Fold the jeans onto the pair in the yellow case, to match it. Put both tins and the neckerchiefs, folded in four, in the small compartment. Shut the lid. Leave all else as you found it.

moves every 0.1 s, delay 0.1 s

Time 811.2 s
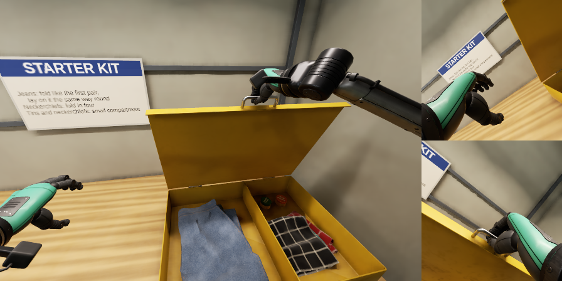C525 R535520369488574566487433573000t513545622i517551625m504550623r488548621l471558610e613537283 L410578322494579561507562422069t515495624i522411625m504411625r487410622l472409608e376531202 E490524

R502496501i502482491r500499499 B497500500
R502496502i502481491 B496500500
R502496502r500499500l500498500 B496500500
R501496503t506527486i499484492 B495500500
R500496505i498486493 B494500500
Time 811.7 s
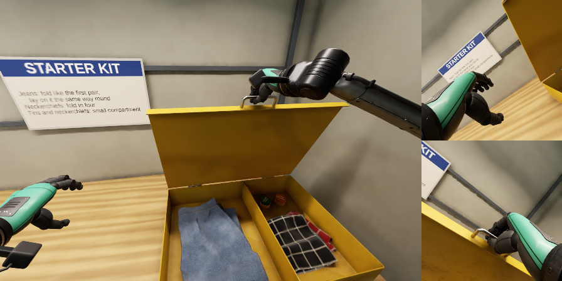C525 R535520371488575566487433573000t514545622i522550624m504549623r487548622l471558609e612537284 L410578322494579561507562422069t515495624i522411625m504411625r487410622l472409608e376531202 E490524

R500496505t505527486l500497499 B493500500
R500496506i499484492l500496499 B492500500
R500497507i502480490r500499500 B490500500
R500497508 B490500500
R500497508i499483492r501500500 B489500500
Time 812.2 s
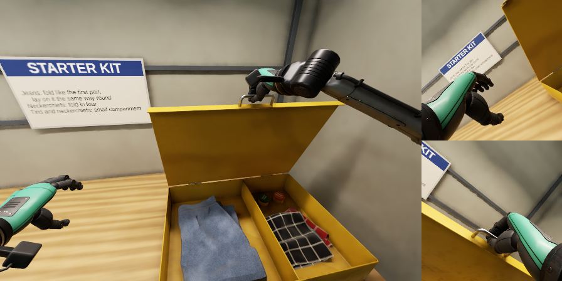C525 R534520376488575566487433573000t514545622i522550624m504549623r487548622l471557610e610538287 L410578323494579561507562422069t515495624i522411625m504411625r487410622l472409608e375531202 E490524

R499497510i498486493 B488500500
R499496511 B488500500
R499497511i499483491r500498499 B488500500
R499497512i501480490 B486500500
R499497513 B485500500
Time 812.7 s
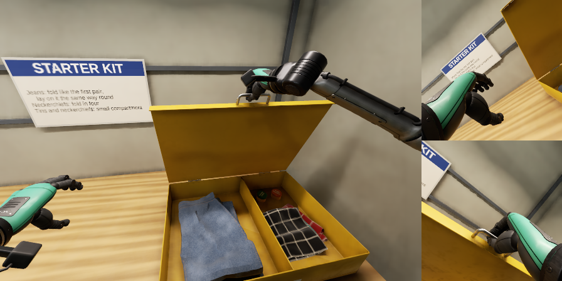C525 R533520382488575566487433573000t513545622i521550624m504550623r487548622l470557610e607538290 L410578322494579561507562422069t515495624i522411625m504411625r487410622l472409608e376531201 E490524

R499497512i499484492r499500500 B485500500
R498497513i498486493r500501500 B485500500
R498497514i498485492r500501501 B484500500
R499497515i499482491 B484500500
R499497515i500482491r501495498l498497500 B484500500
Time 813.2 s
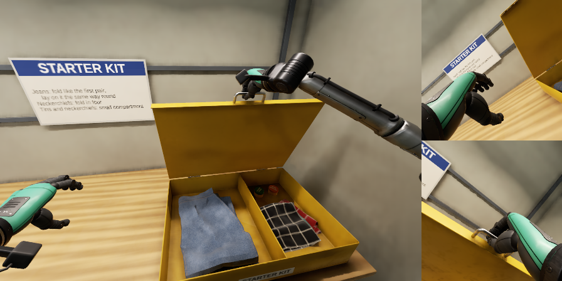C525 R532520391488575566487433573000t514545622i522550624m504550623r487549623l471557610e602538294 L410578322494579561507562422069t515495624i522411625m504411625r487410622l472409608e376531202 E490524

R498498515t504526486i498485493r501496497l499497500e492495507 B483500500
R498498515t505527485r501498498l499496499e492495506 B483500500
R498498515i499483491r500501500l501495499 B483500500
R498497516r500499500 B482500500
R498497516r500499500 B482500500
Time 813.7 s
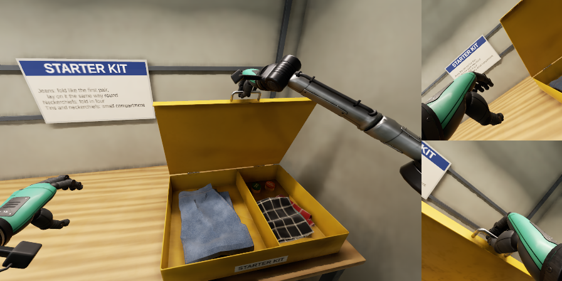C525 R530519400488575566487433573000t513546622i520550624m504550623r487548622l469557610e597537298 L410578322494579561507562422069t515495624i522411625m504411625r487410622l472409608e376531202 E490524

R498498515l502494499 B483500500
R498498516 B483500500
R498498516 B482500500
R498498516l502493498 B483500500
R498498515r499500500l503493498 B483500500
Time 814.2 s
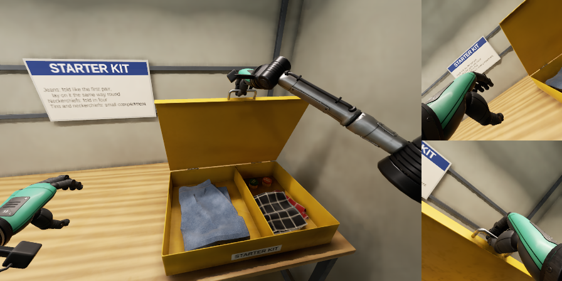C525 R528519409488575566487433573000t513545622i520550624m504550623r488547622l469556611e590536303 L410578323494579561507562422069t515495624i522411625m504411625r487410622l472409608e376531202 E490524

R498498515 B483500500
R498498515r500501501 B484500500
R498498514r500502501 B485500500
R498498514i499484492r501497498l499495498 B485500500
R498499514 B485500500
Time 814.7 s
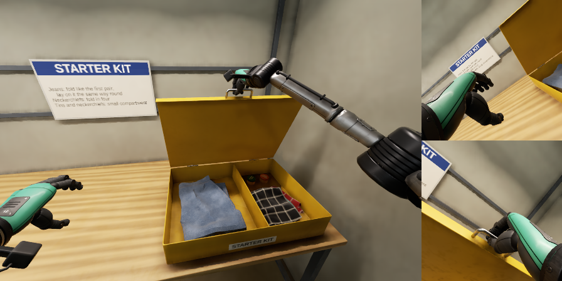C525 R527519417488574566486433573000t513545622i521550624m504550623r487548622l469556611e583535306 L410578323494579561507562422069t515495624i522411625m504411625r487410622l472409608e376531202 E490524

R498499513 B485500500
R499499512r500500501l504494498 B486500500
R499498512 B487500500
R499498512r500501501l504493498 B488500500
R498498511l504494498 B488500500
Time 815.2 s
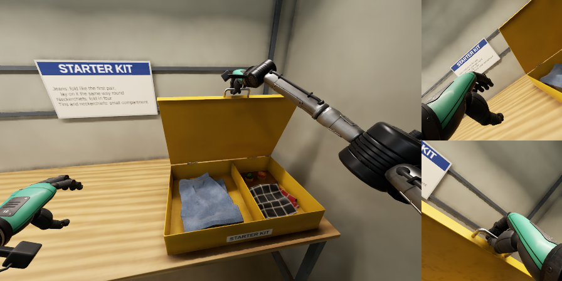C525 R526519425488574566486433573000t513546622i521550624m504550623r487547622l469555610e575534308 L410578323494579561507562422069t515495624i522411625m504411625r487410622l472409608e375531202 E490524

R499499509r501498498l500495499 B489500500
R499499508 B490500500
R499498508t506526486r500501500l503494498 B491500500
R499498508r500501500l505493498 B492500500
R499498507 B493500500
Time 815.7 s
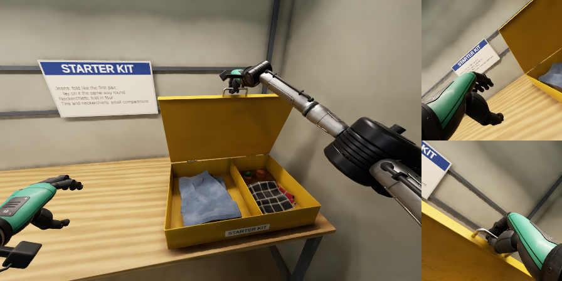C525 R525519430488574566487433573000t513546622i521550624m504550623r488547621l469556611e569532310 L410578323494579561507562422069t515495624i522411625m504411625r487410622l472409608e375531202 E490524

R499499506i498485493r501497498l501494498 B493500500
R499499505 B494500500
R500498503t502525487l504493498 B495500500
R500498503t503525487i496488494r499501501l507493498 B497500500
R499498502 B498500500
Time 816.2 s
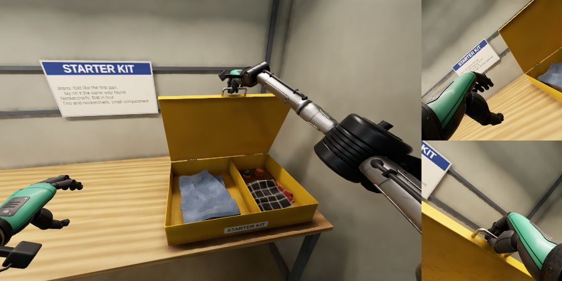C525 R524519433488574566487433573000t513546622i522549624m504550623r488546620l470555611e564531310 L410578323494579561507562422069t515495624i522411625m504411625r487410622l472409608e375531202 E490524

R500498501t503525487i498486493 B498500500
Rt507527486m501494497r501497499l502494498
Rl501495498
hold
Rl502495498
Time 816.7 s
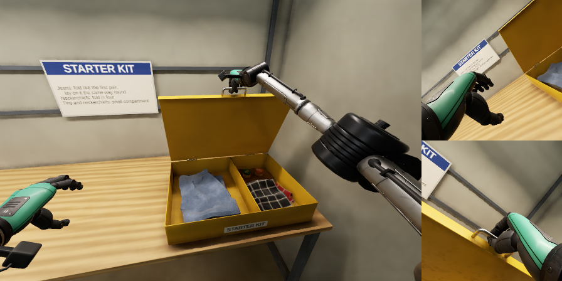C525 R524519433488574566487433573000t512545622i517551625m504551624r488545620l471554610e564531310 L410578323494579561507562422069t515495624i522411625m504411625r487410622l472409608e375531202 E490524

hold
hold
R503501495500500500500
R505503491501501500500
R506505486
R506507482501501501500
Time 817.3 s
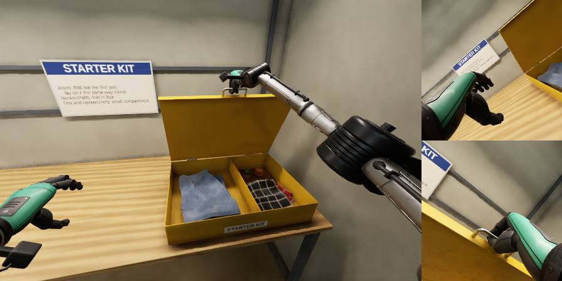C525 R525521431488573567487432572000t512545622i517551625m504551624r488544620l471554610e571534310 L410578323494579561507562422069t515495624i522411625m504411625r487410622l472409608e376531202 E490524

R507509478
R507512474501501501500
R508514472502501500500
R508515470502500500500
R508516470501500501500
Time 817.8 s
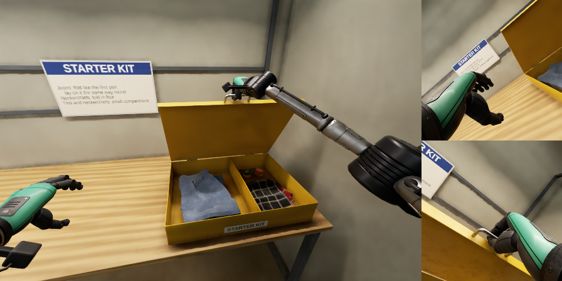C525 R527527418488571569487429570000t512545622i517551625m504551624r488544620l472554610e587542304 L410578323494579561507562422069t515495624i522411625m504411625r487410622l472409608e376531202 E490524

R508517471501501501500e527512484
R508518471502501501500e526510483
R508519471502501501500
R508520472501501501500
R508520473501501501500
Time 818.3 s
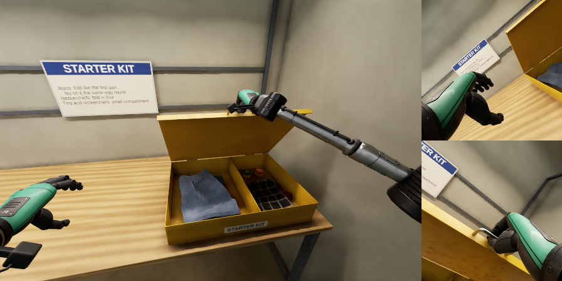C525 R530538403487568572487427567000t512545622i517551625m504551624r488544620l472554610e601549295 L410578323494579561507562422069t515495624i522411625m504411625r487410622l472409608e376531202 E490524

R507521474502501501500
R507521474502501501500
R507522474502500501500
R507523475
R507523476501501501500
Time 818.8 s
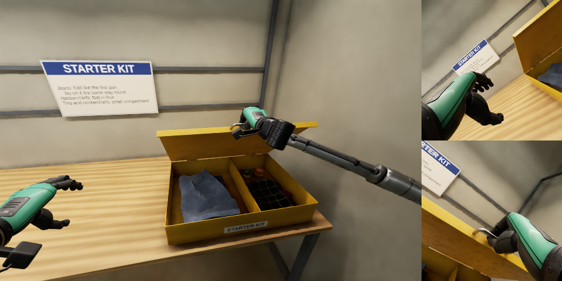C525 R532551389486565575488424564000t512545622i517551625m505551624r488544620l472554610e610555285 L410578323494579561507562422069t515495624i522411625m504411625r487410622l472409608e376531202 E490524

R507524477502501501500e513503483
R507525477502501501500e512501484
R507525477502501501500
R506526479502501501500
R506526480502501501500
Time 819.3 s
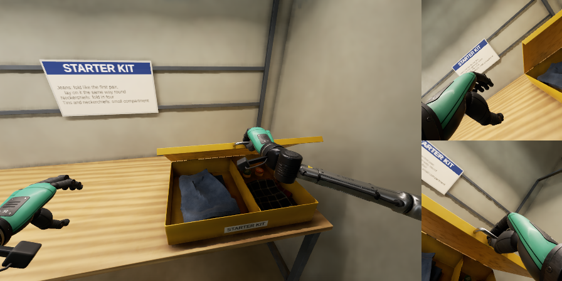C525 R534565378486562577489421561000t512545622i517551625m505551624r488544620l472554610e616556277 L410578322494579561507562422069t515495624i522411625m504411625r487410622l472409608e376531201 E490524

R506527480502501501500
R506528481502501501500
R505529481502501501500
R505529482502501501500
R505529483502500501500
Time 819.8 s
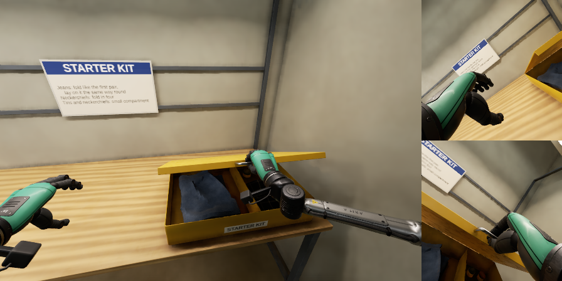C525 R536581369486558580489419557000t512545622i517551625m505551624r488544620l472554610e618560271 L410578322494579561507562422069t515495624i522411625m504411625r487410622l472409608e376531201 E490524

R505529484502501501500
R505530485502501501500
R504531486502501501500e498508498
R504531486502501501500
R504529488502501501500
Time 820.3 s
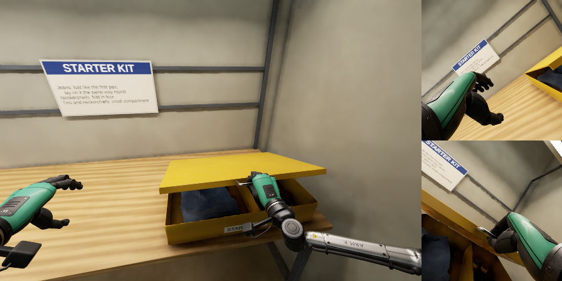C525 R537598362485555582490416554000t512545622i517551625m505551624r488544620l472554610e617565269 L411578322494579561507562422069t515495624i522411625m504411625r487410622l472409608e376531201 E490524

R503529489502501501500
R503528489502501501500
R503527490502501501500
R502525491
R502522492501500501500
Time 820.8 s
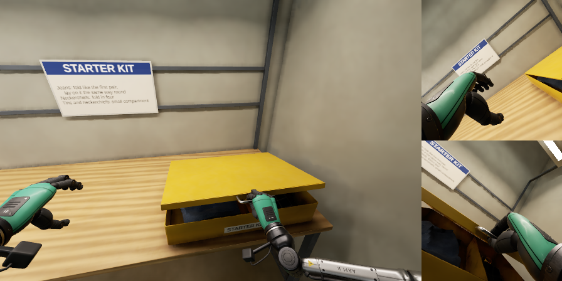C525 R538613359485552584490414551000t512545622i517551625m505551624r488544620l472554610e614572269 L410578322494579561507562422069t515495624i522411625m504411625r487410622l472409608e376531201 E490524

R502520493501500501500
R502517494501501501500
R502514495501501501500
R502511495
R502508495
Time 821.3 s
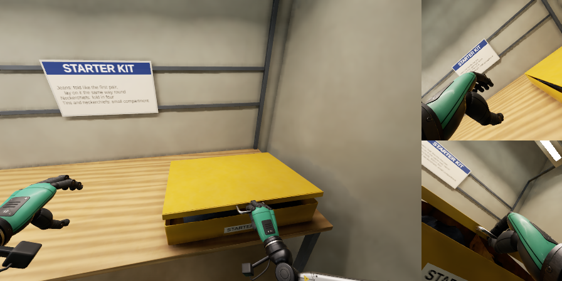C525 R538624357484550585490413549000t512545622i517551625m505551624r488544620l472554610e611577269 L410578322494579561507562422069t515495624i522411625m504411625r487410622l472409608e376531201 E490524

R501503496500501501500
R501500496
hold
hold
R501502496501501501500
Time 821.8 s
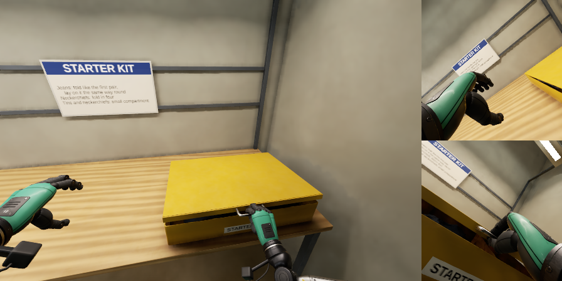C525 R538626357485550585490413549000t512545622i517551625m505551624r488544620l472554610e611578269 L410578322494579561507562422069t515495624i522411625m504411625r487410622l472409608e376531201 E490524

R501506496502501501500e496503503
R501510496502501501500
R501511496503501501500
R501512496503501502500
R501512496502501502500
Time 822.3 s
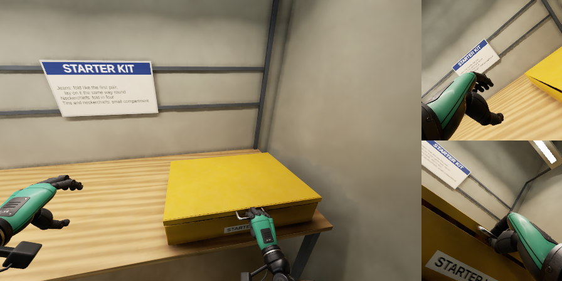C525 R538631357484545588491411544000t512545622i517551625m505551624r488544620l472554610e607582270 L410578322494579561507562422069t515495624i522411625m504411625r487410622l472409608e375531202 E490524

R501511496502501501500
R501510496502500501500
R501509496502500501500
R501508496502501501500
R501506496
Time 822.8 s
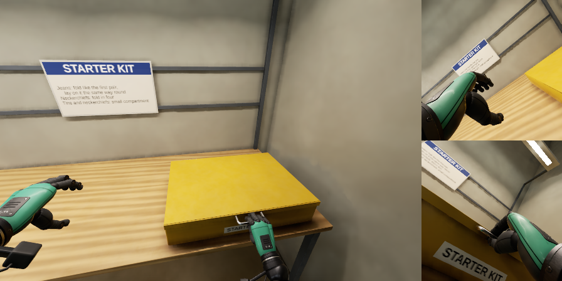C525 R538637357484541590492409541000t512545622i517551625m505551624r488544620l472554610e604586270 L410578322494579561507562422069t515495624i522411625m504411625r487410622l472409608e375531202 E490524

R501505496501501501500
R501504496
R501505496
hold
hold
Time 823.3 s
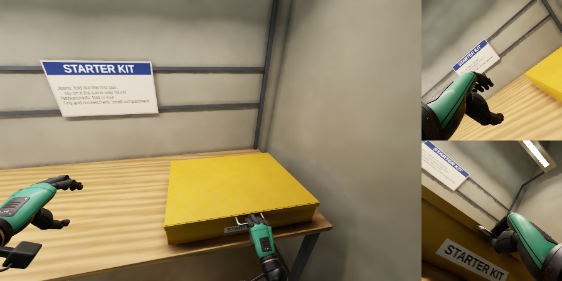C525 R538638358484540590492408539000t512546622i517552625m504552625r488545620l472555610e603587271 L410578323494579561507562422069t515495624i522411625m504411625r487410622l472409608e376531202 E490524

Ri502483492
hold
Rt507525486l501495498
R501502496t505517491i499489494m500496497r500502500l500497499
R501500496t503503499i500498499m500500499r500503499l500500499
R501499496t502489503i500506501m500506501r499509501l499504499
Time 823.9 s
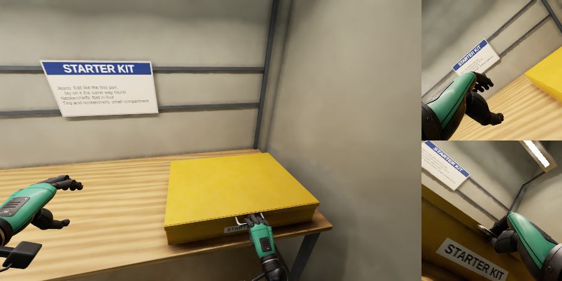C525 R538638357484541590492409540000t513547622i520552625m504552624r488547620l472556610e603587270 L410578323494579561507562422069t515495624i522411625m504411625r487410622l472409608e375531202 E490524

R501499496m500505501r499511501l500502499
R501499496t502487502i500508500m500508501r500509501l500505499
R500499497t501496500i500502500m500502500r500505501l500502499
R500499497t500493500i500506500m500506500r500508501l500506499
R501499498t500498500i500502500m500502500r500504500l500503500
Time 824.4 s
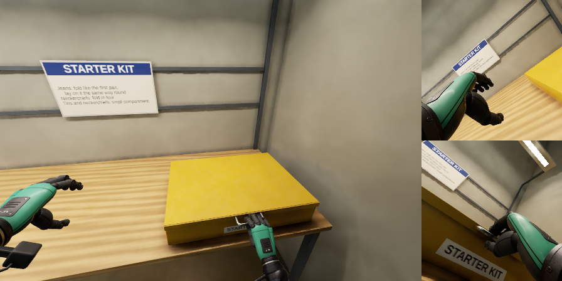C525 R538637356484541590493409540010t515534624i521559625m504560625r488559622l472562609e603587270 L410578323494579561507562422069t515495624i522411625m504411625r487410622l472409608e375531202 E490524

R501499498t500492500i500508500m500507500r500508500l500507500
R500499498t500498500i500502500m500502500r500502500l500502500
R500499497t500493500i500507500m500506500r500507500l500506500
R501498496t500498500i500502500m500502500r500502500l500502500
R501497494t500493500i500507500m500507500r500507500l500507500
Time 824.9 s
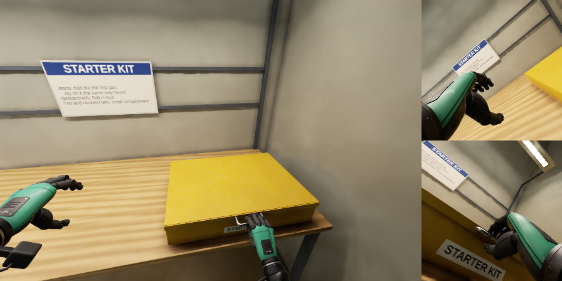C525 R539637354484541590493409540025t515527624i521567625m504567625r488568622l472570609e604586269 L410578323494579561507562422069t515495624i522411625m504411625r487410622l472409608e375531202 E490524

R501497492t500498500i500502500m500502500r500502500l500502500
R502495488t500493500i500507500m500507500r500507500l500506500
R503493485t500498500i500502500m500502500r500502500l500502500
R503492484t500493500i500507500m500507500r500507500l500507500
R503491483t500498500i500502500m500502500r500502500l500502500
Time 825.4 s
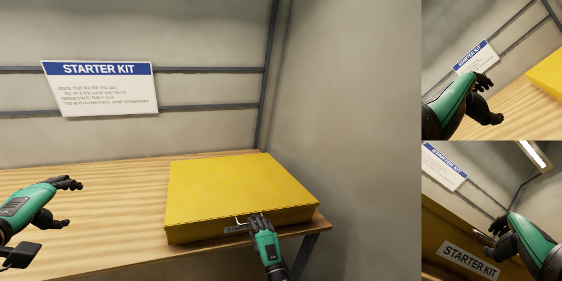C525 R540634348484541590493409540038t515521624i521574625m504574625r488574622l472576609e608584267 L410578323494579561507562422069t515495624i522411625m504411625r487410622l472409608e375531202 E490524

R505487483498499500500t500493500i500506500m500506500r500507500l500506500
R506484483497498499500t500498500i500501500m500501500r500501500l500501500
R507481483496498499500t500493500i500506500m500506500r500506500l500506500
R509478483495499499500t500498500i500502500m500502500r500501500l500502500
R509476484496499500500t500493500i500507500m500507500r500507500l500507500
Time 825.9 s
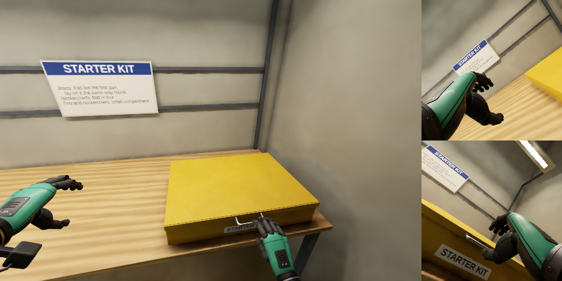C525 R543625338483547587491412546052t515513624i521580625m504580625r488581622l472583609e617573262 L410578323494579561507562422069t515495624i522411625m504411625r487410622l472409608e375531202 E490524

R508477486496498500500t500498500i500502500m500502500r500502500l500502500
R507479489496498499500t500493500i500506500m500506500r500507500l500506500
R507480492496499499500t500498500i500502500m500502500r500502500l500501500
R507481493497499499500t500493500i500507500m500507500r500507500l500505499
R507481493497499499500t501498500i500502500m500502500r500502500l501500500
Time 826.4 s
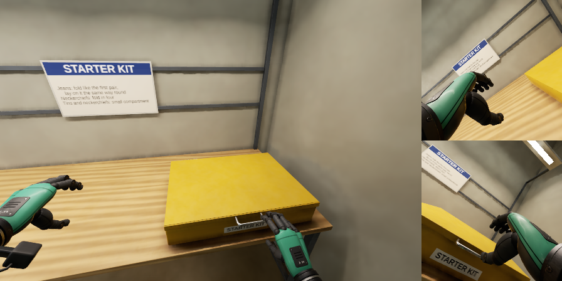C525 R547614332482553583488415552064t514507624i521586626m504586625r487587622l473588610e623559258 L410578323494579561507562422069t515495624i522411625m504411625r487410622l472409608e375531202 E490524

R506482494497499499500t501493500i500507500m500507500r500506500l500507497
R506482494497499500500t500497500i500502500m500502500r500502500l500503499
R506482495496499500500t500492500i500507500m500507500r500507500l499507497
R505482496496499499500t500497500i500502500m500503500r500503500l499504498
R505483497497499499500t500493500i500507500m500508500r500507500l499507497
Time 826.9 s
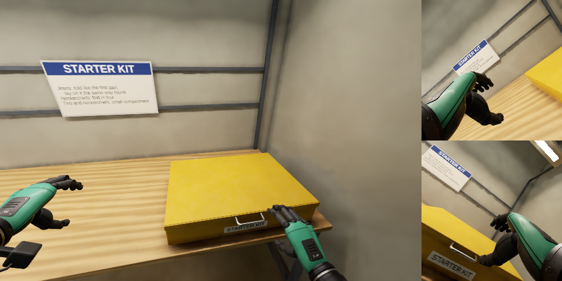C525 R551605329481559578486419558081t515499624i521594626m504594625r487595622l473594608e626545254 L410578323494579561507562422069t515495624i522411625m504411625r487410622l472409608e375531202 E490524

R504484498497499499500t500490499i500510499m500511500r500509500l499509496
R503490499t500490499i500510499m500511500
R501497500i500506499r500507499l500507496
hold
Rl500502499
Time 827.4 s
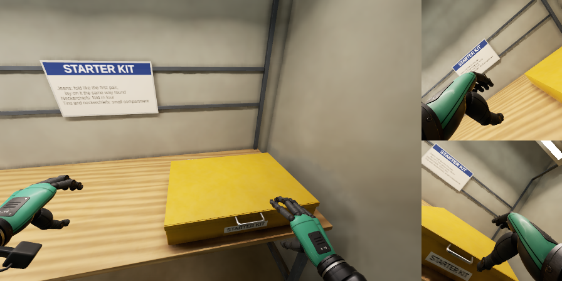C525 R552601328481561577485421560096t515488623i521605624m504606626r487606621l473603603e627539252 L410578323494579561507562422069t515495624i522411625m504411625r487410622l472409608e375531202 E490524

Rr500501500
hold
hold
R501500500
hold
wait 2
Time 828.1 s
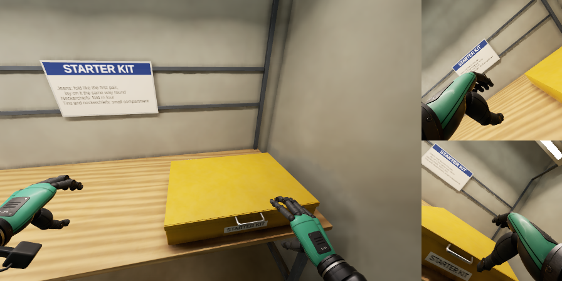C525 R552601328481561577485421559096t515488623i521606624m504606626r487607621l472604602e627539252 L410578323494579561507562422069t515495624i522411625m504411625r487410622l472409608e375531202 E490524

hold
hold
hold
hold
hold
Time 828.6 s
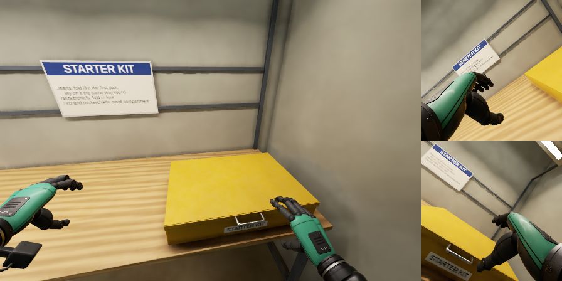C525 R552601328481561577485421559096t515488623i521606624m504606626r487607621l472604602e627539252 L410578323494579561507562422069t515495624i522411625m504411625r487410622l472409608e375531202 E490524

hold
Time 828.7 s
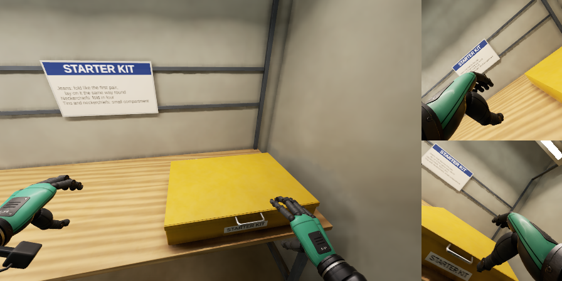C525 R552601328481561577485421559096t515488623i521606624m504606626r487607621l472604602e627539252 L410578323494579561507562422069t515495624i522411625m504411625r487410622l472409608e375531202 E490524

hold
hold
hold
hold
hold
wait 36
done
